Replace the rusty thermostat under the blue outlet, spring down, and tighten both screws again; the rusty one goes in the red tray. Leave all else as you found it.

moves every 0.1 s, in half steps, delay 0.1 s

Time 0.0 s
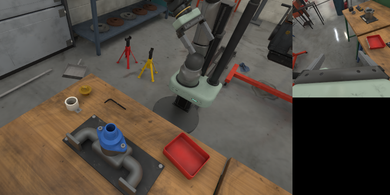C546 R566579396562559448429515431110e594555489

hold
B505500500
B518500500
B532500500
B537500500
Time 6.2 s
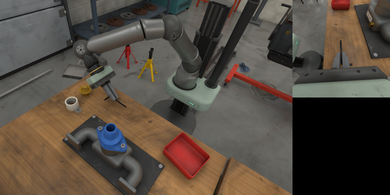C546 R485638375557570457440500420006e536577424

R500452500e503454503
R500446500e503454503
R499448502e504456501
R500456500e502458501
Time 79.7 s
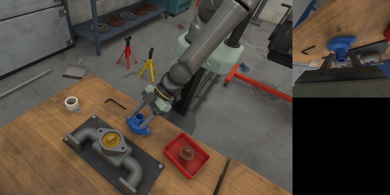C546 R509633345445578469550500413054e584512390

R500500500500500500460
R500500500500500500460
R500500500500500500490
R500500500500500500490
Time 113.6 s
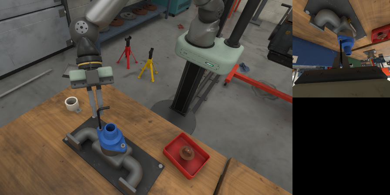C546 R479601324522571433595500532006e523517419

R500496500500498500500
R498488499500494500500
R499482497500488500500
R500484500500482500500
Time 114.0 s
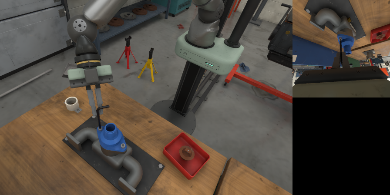C546 R479599324524572434594501535006e523517419

hold
R500496500500496500500
hold
hold
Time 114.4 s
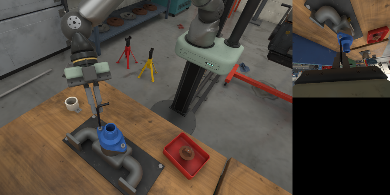C546 R479598324529572436591501542006e522519419

R500508500502488501500
R500514500504478501500
R498516499
R500510500500496500500
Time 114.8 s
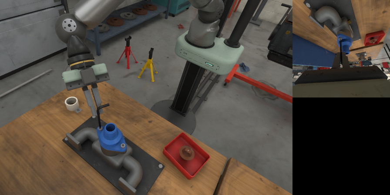C546 R479600324534573441587500550006e521523417

R500504500
R501504498
R500504500500502500500
R500504500500506500500
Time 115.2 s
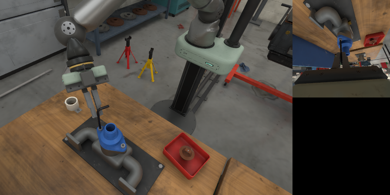C546 R479601324534573441586500550006e520524416

R500504500502514501500
R500504500502520501500
R501504503502524501500
R499506502501524498500
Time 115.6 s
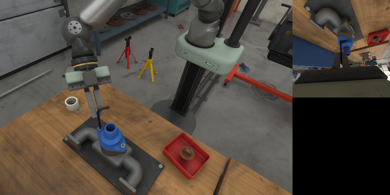C546 R479601324527573437592501540006e522521417

R499506502500514500500
R500506500502504501500
hold
hold
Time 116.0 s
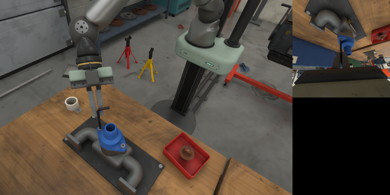C546 R479601324522573435595500532006e524517419

R500496500502498501500
R500488500502494501500
R501482498500488500500
R500484500500484500500
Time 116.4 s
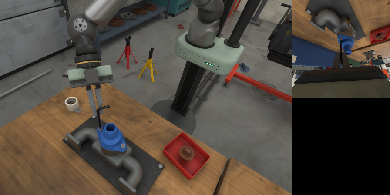C546 R479599324523573436594500535006e524517419

R500492500500488500500
R500496500
hold
hold
R498504499500486500500
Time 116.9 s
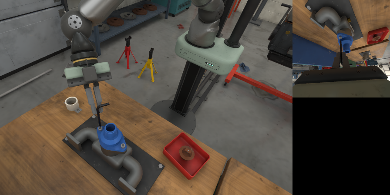C546 R479598324528573438591500541006e523519418

R498506499500474500500
R498510499499470497500
R500508500499472497500
R500510500500484500500
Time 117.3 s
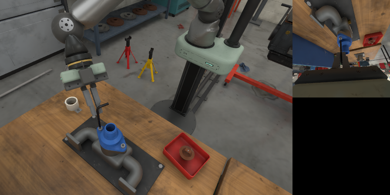C546 R479599324537573443584500555006e519526416

R500508500
R500506500
hold
R500504500500504500500
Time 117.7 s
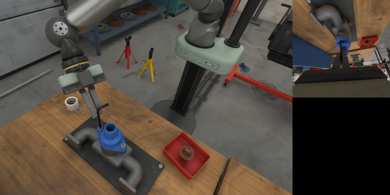C546 R479601324541573446579500561006e518530415

R502502501500510500500e511480500
R502502501500518500500
R500502500500524500500
R500502500500526500500
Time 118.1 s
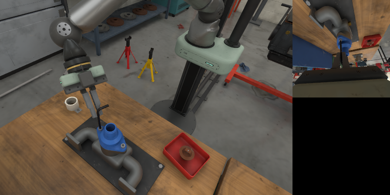C546 R479601324537573443584500554006e520526415

R500502500500526500500
R502502501500526500500
R502500501500526500500
R502498501502526501500
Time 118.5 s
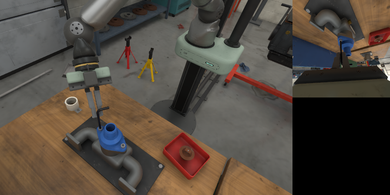C546 R479602324525573436593500536006e523519418

R500500500502524501500
R499500502500516500500
hold
hold
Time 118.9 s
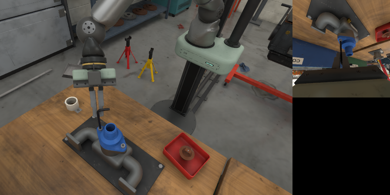C546 R479602324513573433598501520006e527513419

hold
R500500500500500500540
R500500500500500500540
R500500500500500500540
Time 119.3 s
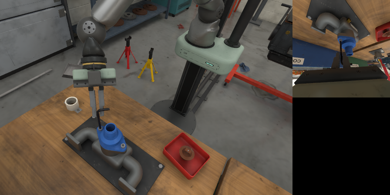C546 R479602324513573433598500520024e526513419

R500500500500500500540
R500500500500500500538
hold
hold
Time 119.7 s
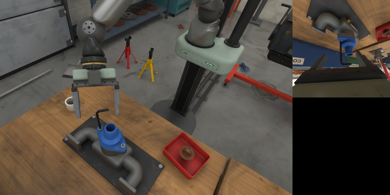C546 R479602324513573433598500520096e526513419

hold
R501500498506490502500
R503500499514474503500
R503500497522452509500
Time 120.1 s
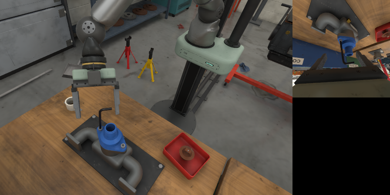C546 R479601324515574435597501523096e527514418

R504498500532432517500
R504498500537420525500
R504498500536416534500
R504500500530414538500
